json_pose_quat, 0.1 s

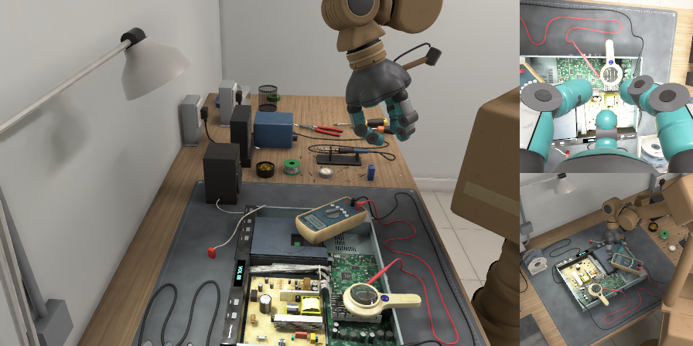R 179 484 1169, -41 -17 -90, -32 95 -3, 29, tips 0 -25 120, 21 12 119, -22 12 119. Camera -170 1083 1471, 65 -56 -51, -65 -76 0
{"arm": {"position": [0.179, 0.484, 1.169], "rotation": [0.220, 0.154, -0.962, 0.053], "gripper": 0.029, "thumb": [0.000, -0.025, 0.120], "index": [0.021, 0.012, 0.119], "middle": [-0.022, 0.012, 0.119]}}

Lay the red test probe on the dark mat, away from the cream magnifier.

{"arm": {"position": [0.179, 0.485, 1.155], "gripper": 0.030, "thumb": [0.000, -0.026, 0.120], "index": [0.022, 0.013, 0.119], "middle": [-0.021, 0.012, 0.119]}}
